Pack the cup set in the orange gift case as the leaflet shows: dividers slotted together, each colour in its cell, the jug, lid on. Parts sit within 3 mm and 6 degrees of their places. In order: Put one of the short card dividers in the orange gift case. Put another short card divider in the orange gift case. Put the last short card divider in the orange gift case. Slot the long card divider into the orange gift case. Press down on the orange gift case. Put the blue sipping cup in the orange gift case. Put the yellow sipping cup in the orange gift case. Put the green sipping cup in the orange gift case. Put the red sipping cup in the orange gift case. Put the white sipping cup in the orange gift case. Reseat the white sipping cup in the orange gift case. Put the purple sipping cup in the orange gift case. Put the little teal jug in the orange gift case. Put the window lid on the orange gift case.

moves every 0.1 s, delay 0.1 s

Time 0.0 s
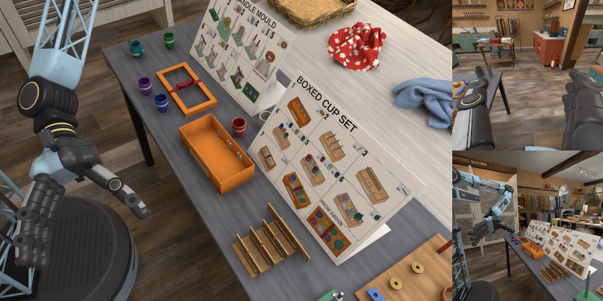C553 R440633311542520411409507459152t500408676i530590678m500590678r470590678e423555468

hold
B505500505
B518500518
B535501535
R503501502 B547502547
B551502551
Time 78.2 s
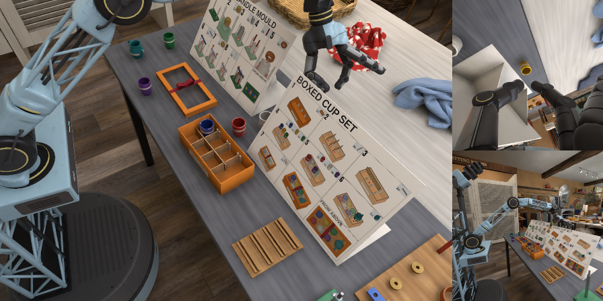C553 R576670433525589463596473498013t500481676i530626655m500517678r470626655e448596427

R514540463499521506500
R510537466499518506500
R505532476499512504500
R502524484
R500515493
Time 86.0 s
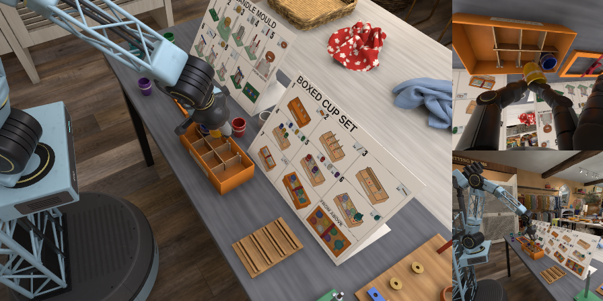C553 R494682413520590538440480578000t500489674i530626655m500510677r470626655e387551389

R499517504501500500500
R500520501
R500523500
R500524500
R499523500
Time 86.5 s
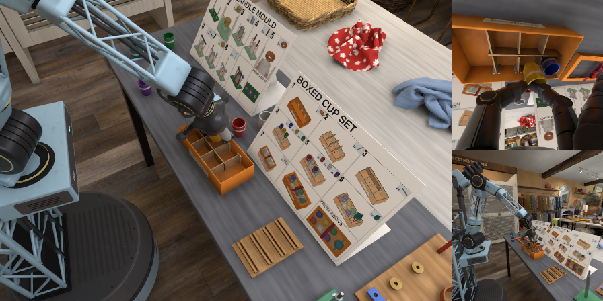C553 R494691415520590539440479577000t500489674i530626655m500510677r470626655e394553388

R500520499
R500515500
R500510500
hold
hold
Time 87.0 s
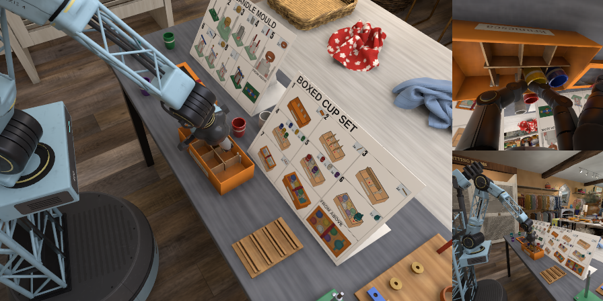C553 R494699415520590539440479577000t500489674i530626655m500510677r470626655e399555388

R500500500
hold
hold
Rt500493500m500508500
Rt500489500m500507499
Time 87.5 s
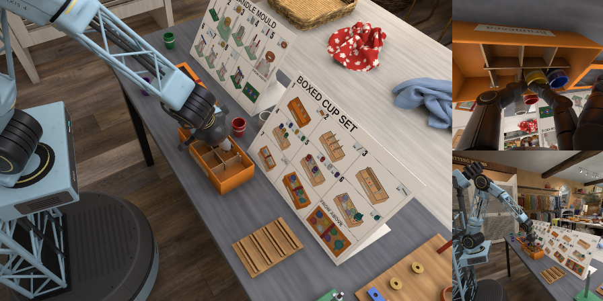C553 R494700414520590539440479577000t500488674i530626655m500510677r470626655e399555388

Rt500487500m500507499
Rt500495500m500505500
Rt500501501m500501501
Rt500504501
Rt500503501m500499501
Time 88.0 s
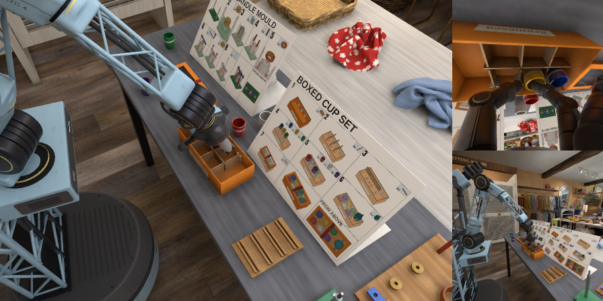C553 R494700414520590539440479577016t500479675i530626655m500518677r470626655e399555388

Rm500499501
hold
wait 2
R500487500
R499474503
R493463518501500498500
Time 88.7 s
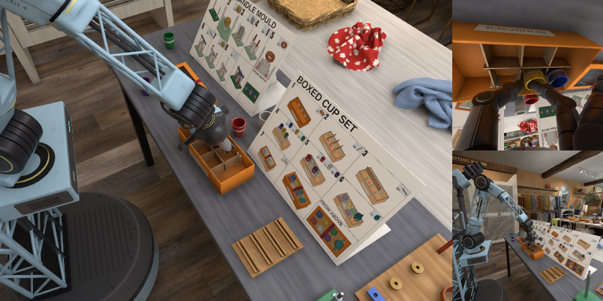C553 R494697415520590539440479578012t500481675i530626655m500517678r470626655e395554388

R486463536501500497500
R480465551501500496500
R478467556502499495500
R477470559502499496500
R477471559502499497500
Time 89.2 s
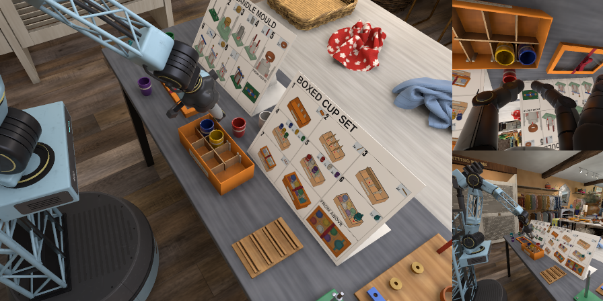C553 R486679435525588541439482577012t500481675i530626655m500517678r470626655e375549393

R478473561502498498500
R478475561503498499500
R478477562502498500500
R478481563501497502500
R478489564499496504500
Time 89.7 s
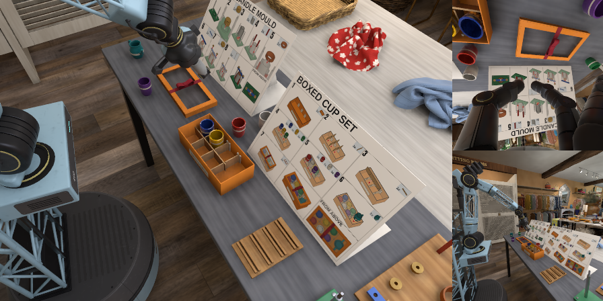C553 R475666466526586544437481575012t500481675i530626655m500517678r470626655e366548396

R478498564498496506500
R477507565497496506500
R476511565497496506500
R475513564497497506500
R474512564497498507500
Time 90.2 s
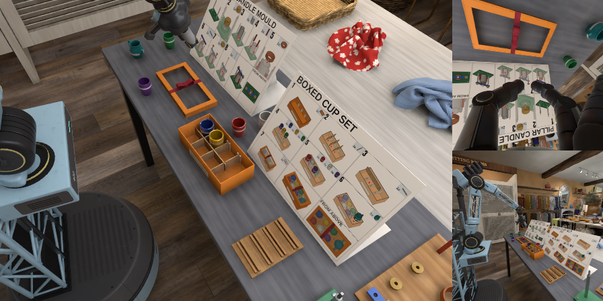C553 R464668498515590540434479572012t500481675i530626655m500517678r470626655e379550404

R474512564496498507500
R474512564495498506500
R474515562494498506500
R475519560494499505500
R478525552495499504500
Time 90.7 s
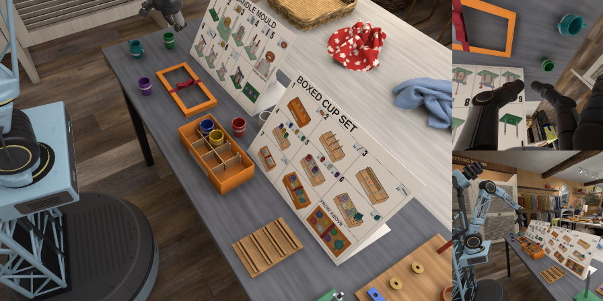C553 R450675530504595532435478572012t500481675i530626655m500517678r470626655e394558423

R482527542497499503500
R488527525
R495525513
R498518504
R500511501
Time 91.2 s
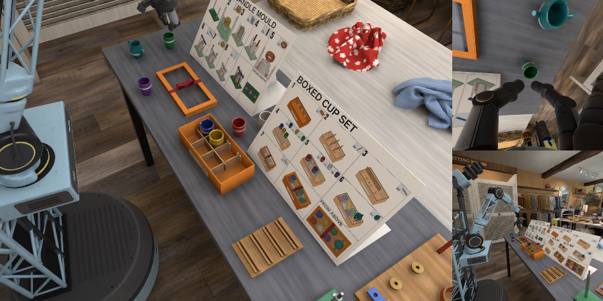C553 R444688545500596527435479573012t500481675i530626655m500517678r470626655e401564435

R500505499
R500503499
hold
hold
hold
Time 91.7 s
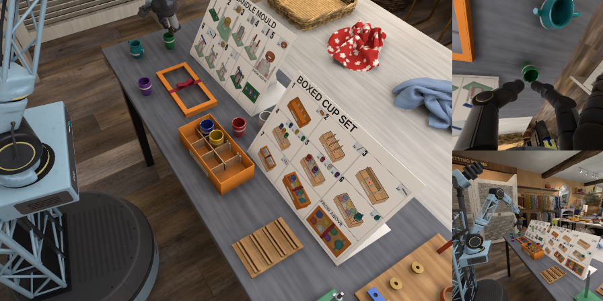C553 R444690546500596528435479573012t500481675i530626655m500517678r470626655e402565436

R503508500
R504516500500501500500
R504523500e505507510
R501522500
R500517500
R501513499
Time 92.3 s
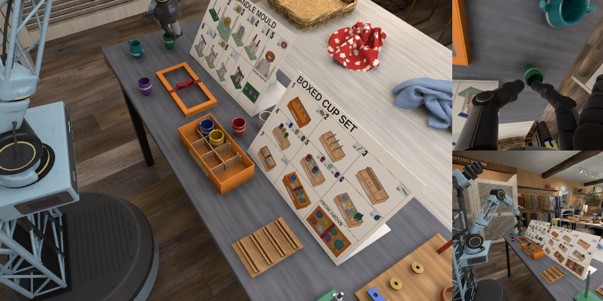C553 R445699546500596528435479573012t500481675i530626655m500517678r470626655e404568439

R500506500
hold
hold
hold
Rt500508500m500491499
hold
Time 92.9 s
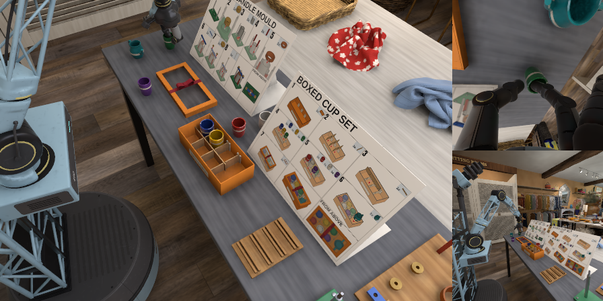C553 R445701546500596528435479573012t500482675i530626655m500517678r470626655e405568440

Rm500493499
Rt500504499m500497499
Rt500505498m500495497
Rt500507497m500492496
Rt500508497m500490495
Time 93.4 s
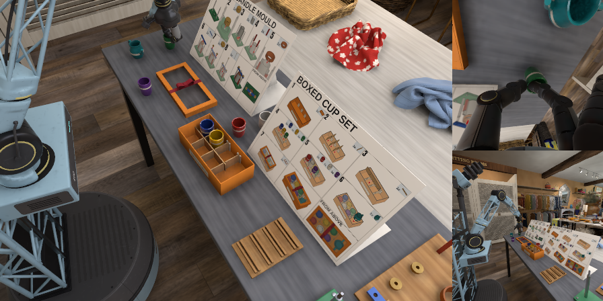C553 R445701546500596528435479573000t500488675i530626655m500511677r470626655e405568440

Rt500509497m500488495
Rt500510496m500486494
Rm500485493
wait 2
R503492493
R508483484501500499500
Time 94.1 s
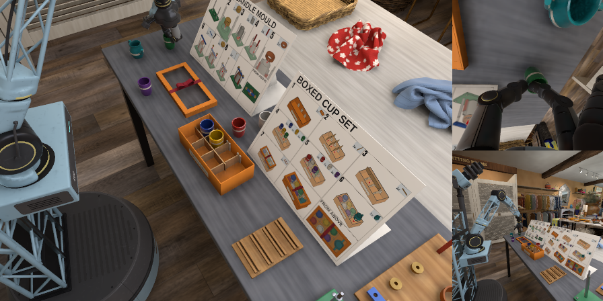C553 R445701546500596528435479573000t500489675i530626655m500511677r470626655e405568439

R515476467502500499500
R521475454503501499500
R525476445503501498500
R527475442503501498500
R526477442502501498500
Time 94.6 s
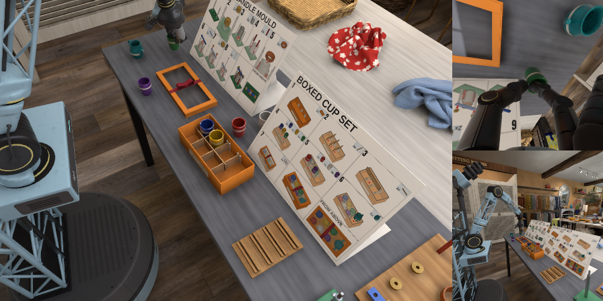C553 R454690526504595532435478573000t500489675i530626655m500511677r470626655e399559420

R527477441502501498500
R526477441501501497500
R527477441501501497500
R526478441501501497500
R525479441501501498500
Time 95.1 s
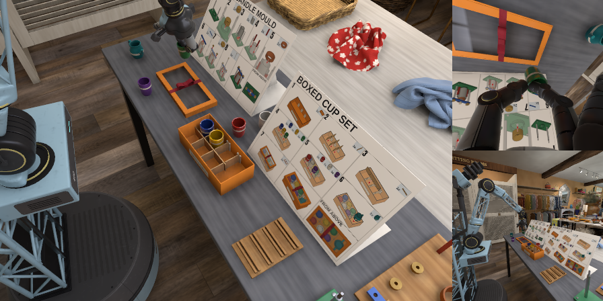C553 R467678497509593536435478573000t500489675i530626655m500511677r470626655e388552403

R525478441500501497500
R524479441499502498500
R523479440499502498500
R522480438498502499500
R520482437498503499500
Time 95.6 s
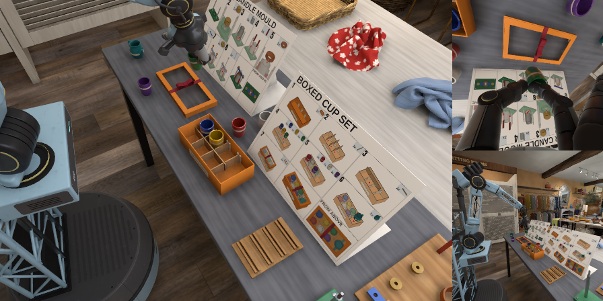C553 R479667467513592536436480574000t500489675i530626655m500511677r470626655e377549396

R518486436498503500500
R518493435497503501500
R520498436497503502500
R523503437497503504500
R525506437496503505500
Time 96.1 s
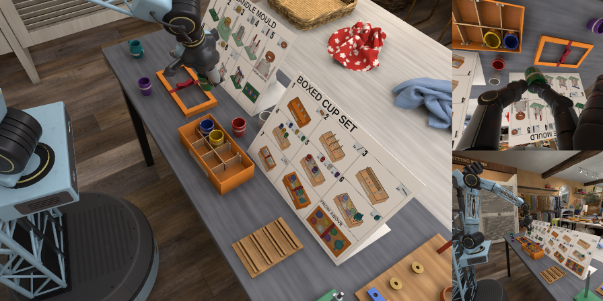C553 R488663435514594532440482578000t500489675i530626655m500511677r470626655e376549392

R527511439496502506500
R526514443497501507500e538508491
R523521451498500507500e539510493
R519526461498500505500e536510495
R511528476498500503500e527509496
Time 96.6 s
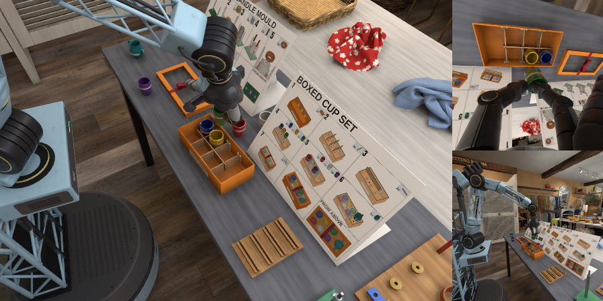C553 R500670406504596529443479580000t500489675i530626655m500511677r470626655e394553387

R506525487
R502520495
R501513498
R500508500
R499506501
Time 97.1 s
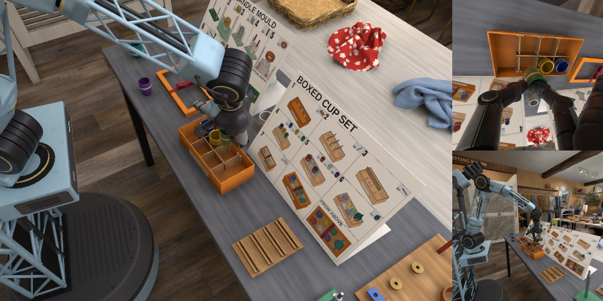C553 R502680401503596527444479580000t500489675i530626655m500511677r470626655e400555386

R500504501
R500502500
hold
hold
R500500500
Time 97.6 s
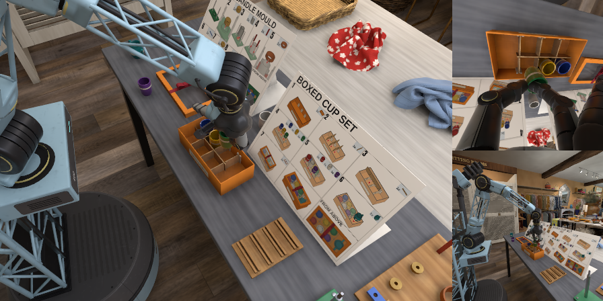C553 R502682401503596527444479580000t500489675i530626655m500511677r470626655e401556386

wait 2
R498505503498500498500
R497511505495500496500
R497517505
R499519502498500498500
R500523499
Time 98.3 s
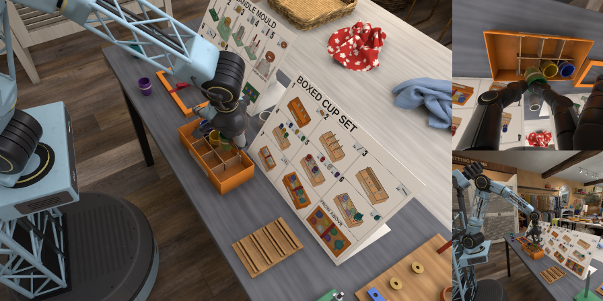C553 R501687403506597523443485581000t500489675i530626655m500511677r470626655e401556388

R500524499
R500523500
R500520500
R499514500
R499510500
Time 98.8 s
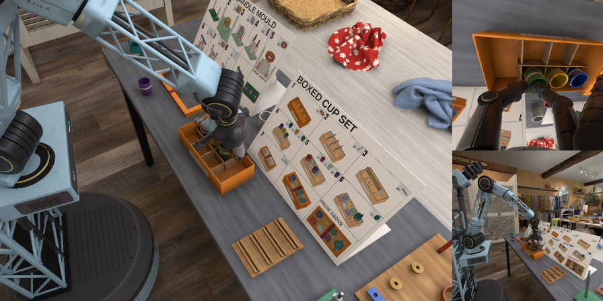C553 R501698403507597523443485581000t500489675i530626655m500511677r470626655e406558387

R500506500
hold
hold
hold
Rt500490500m500508500
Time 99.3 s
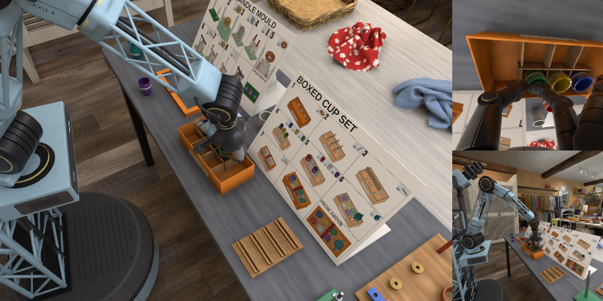C553 R501700403507597523443485581000t500489675i530626655m500510677r470626655e407558387

Rt500486499m500507499
Rm500507499
Rt500494500m500505500
Rt500501501m500501501
Rt500504501m500499502
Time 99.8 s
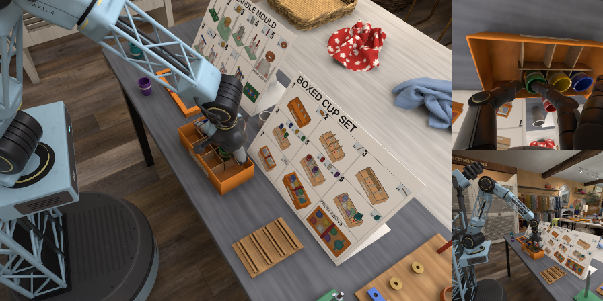C553 R501700403507597523443485581018t500477675i530626655m500518677r470626655e407558387

Rt500504501
hold
hold
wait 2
R500488500
R500474501500501499500
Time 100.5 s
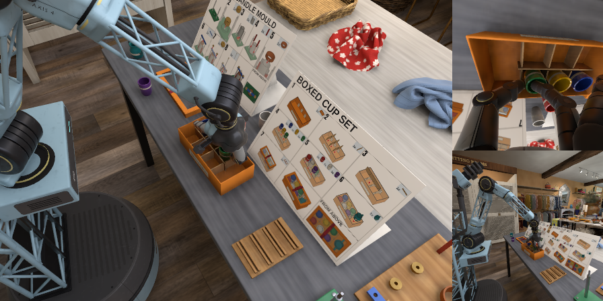C553 R501699403507597523443485581012t500481676i530626655m500517678r470626655e407558387

R501458509503503492500
R504453519506506486500
R509459534509510485500
R516474546511513488500
R518498548509512496500
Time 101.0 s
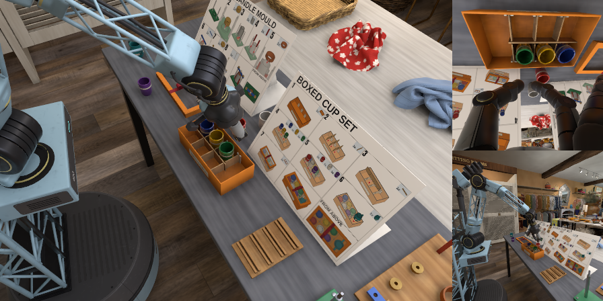C553 R505680415528591530451486586012t500481676i530626655m500517678r470626655e390552389

R515514541505509503500
R511523527502505506500
R506523515501502504500
R502517505
R500511501
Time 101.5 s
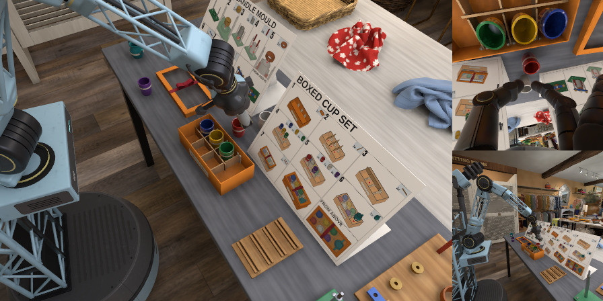C553 R510688427526591532460480590012t500481676i530626655m500517678r470626655e401556391

R500506500500500500500
R500503500
hold
hold
hold
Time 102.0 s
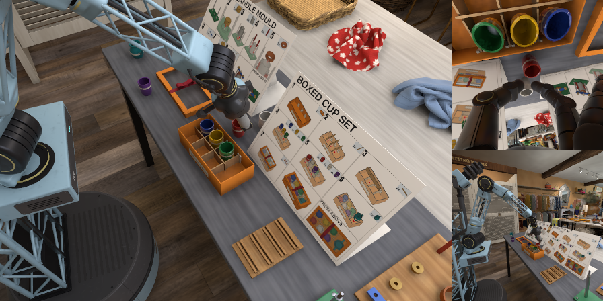C553 R510690427526591532460480590012t500481676i530626655m500517678r470626655e402556391

R499508498
R499517497501500500500
R499523498
R499522499
R499517500
R500512499
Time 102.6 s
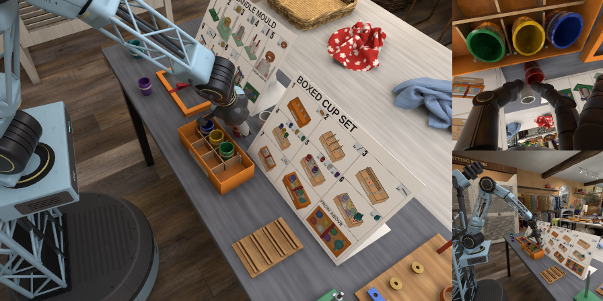C553 R510698427526591532460479589012t500481676i530626655m500517678r470626655e407558390

R500506500
R500502500
hold
hold
Rt500508499m500491499
hold
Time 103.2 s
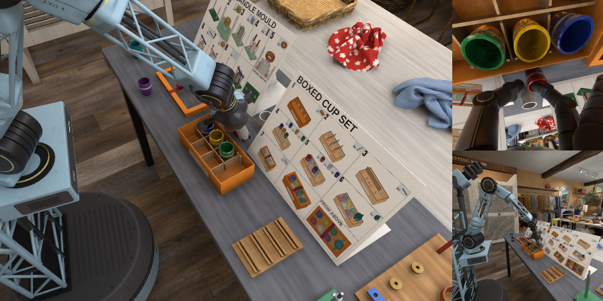C553 R510701427526591532460479589012t500482676i530626655m500517678r470626655e409559389

hold
Rt500504500m500496499
Rt500506499m500494497
Rt500508498m500491496
Rt500510497m500489494
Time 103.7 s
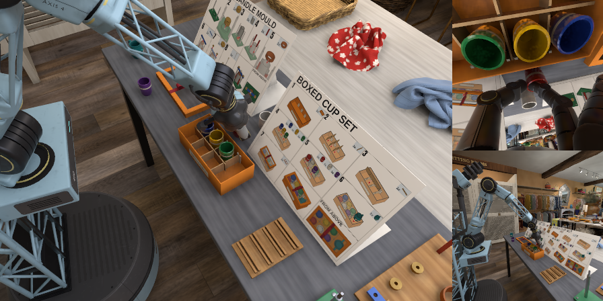C553 R510701427526591532460479589000t500488676i530626655m500511678r470626655e408559389

Rt500510496m500487494
Rt500510495m500485493
Rt500509494m500484493
hold
hold
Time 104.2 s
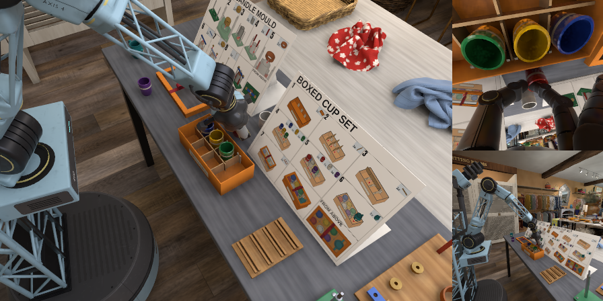C553 R510701427526591532460480589000t500489675i530626655m500511678r470626655e409559389

hold
R499488500
R497474499e481491506
R491456497500500499500
R483448494500500498500
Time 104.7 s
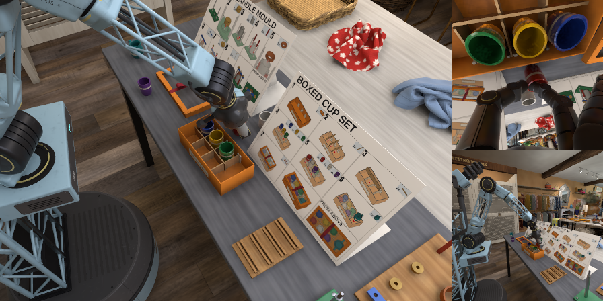C553 R509694426526591532460480589000t500489674i530626655m500511677r470626655e401556391

R471446489500499498500
R460450486500496499500
R450463484500491501500
R445477484500486501500
R448497487500485502500
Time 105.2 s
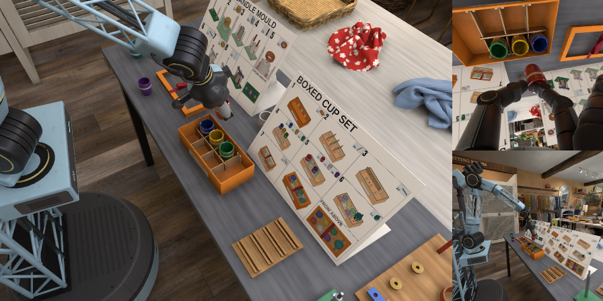C553 R491671421526590534453481586000t500489674i530626655m500511677r470626655e372548391

R456512491499487503500
R471522495499491504500
R483523497
R493519499
R497513499
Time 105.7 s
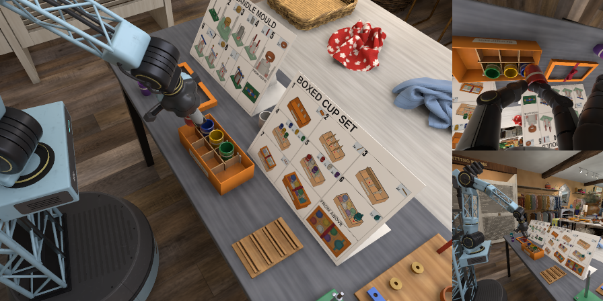C553 R475678417518591537440480578000t500489674i530626655m500511677r470626655e368548391

R499509500
R500506500
R501504500
R500502500
hold
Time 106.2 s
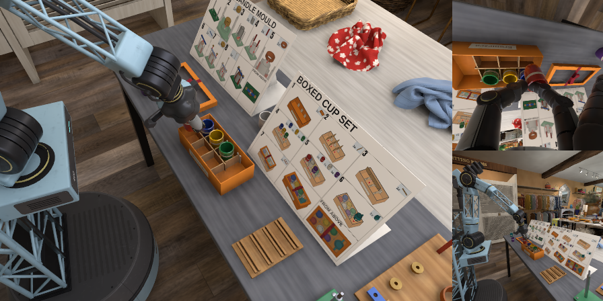C553 R474681417517591537440480578000t500489674i530626655m500511677r470626655e370548391

R500500500
hold
hold
hold
R498505501499500499500
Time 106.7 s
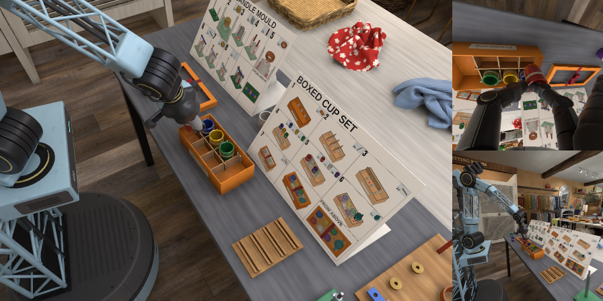C553 R474682417517591537440480578000t500489674i530626655m500511677r470626655e370548391

R497511502497500498500
R497517503
R499520502499500499500
R500523500500500499500
R500525500
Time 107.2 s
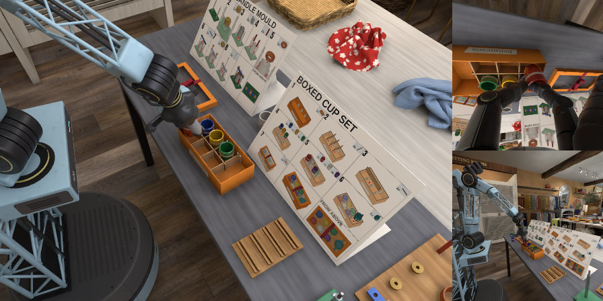C553 R474690418519592535440483578000t500489674i530626655m500511677r470626655e375549391

R499523500
R500520500
R500514499
R500510500
R500505500
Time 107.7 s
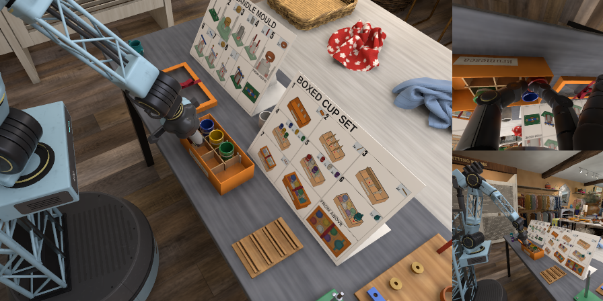C553 R474699418519592534440483578000t500489674i530626655m500511677r470626655e382550390

hold
hold
hold
Rt500492500m500507500
Rt500487500m500507499
Rt500487499m500507499
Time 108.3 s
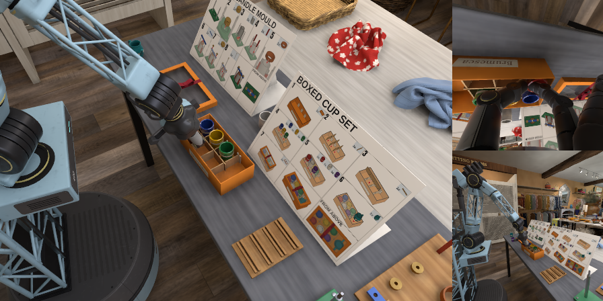C553 R474700418519592534440483578003t500486674i530626655m500513677r470626655e383550390

Rt500492500m500506500
Rt500500501m500501501
Rt500504502
Rm500498501
hold
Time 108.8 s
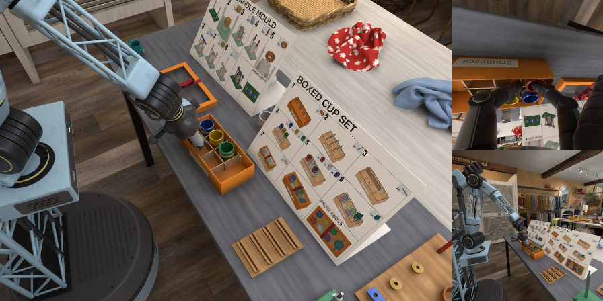C553 R474700418519592534440483578016t500479675i530626655m500518677r470626655e383550390

Rt500502500
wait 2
R500488500
R501474499500502500500
R503456496500512498500
R507447492501523496500
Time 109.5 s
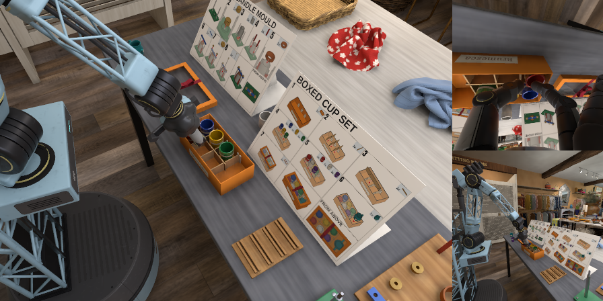C553 R474693418520592534442483579013t500481676i530626655m500517678r470626655e374548391

R513442488503529495500
R519445485504531495500
R525453484504530497500
R527460485504528499500
R529465485504526501500
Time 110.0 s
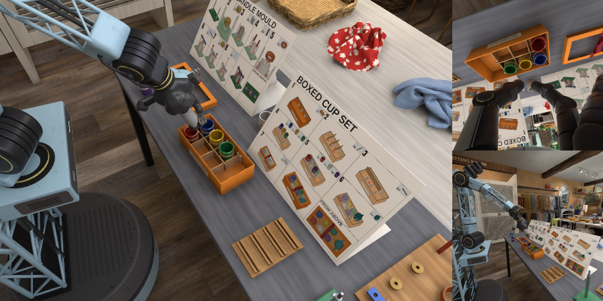C553 R483667411541588523485481597013t500481676i530626655m500517678r470626655e354547393

R532468487504526502500
R535469491504526503500
R537471496504527503500
R537473504505526503500
R536474512505524503500
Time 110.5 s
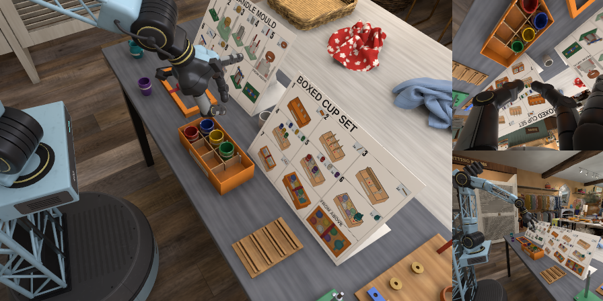C553 R500651406544589510530474592013t500481676i530626655m500517678r470626655e362547393

R535477520505523503500
R533480528504522505500
R531483537504521506500
R531499543503520507500
R529518547503520508500e558515513
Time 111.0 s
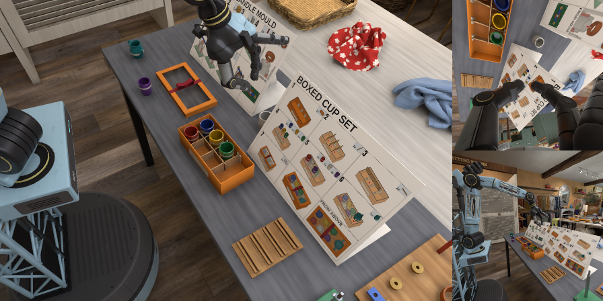C553 R516641419538592501565472571013t500481676i530626655m500517678r470626655e383550393

R523540543502517507500
R517555534500513505500
R510564521500508503500
R506566514500505502500
R502561508501503501500
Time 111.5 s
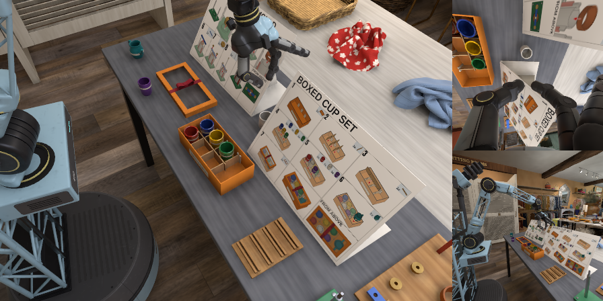C553 R526664435528596494582479553013t500481676i530626655m500517678r470626655e406558400

R500555504
R499544501
R499534500
R499522499
R500513499
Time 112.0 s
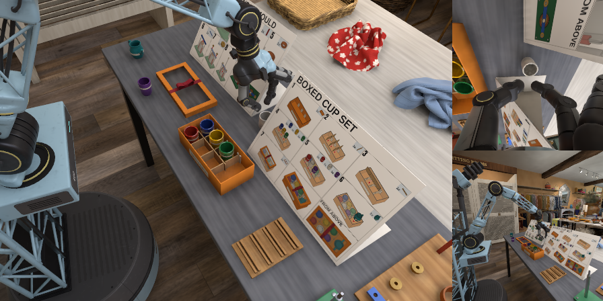C553 R526687437527596494583480552013t500481676i530626655m500517678r470626655e415563403

R500506499
R500504500
hold
hold
hold
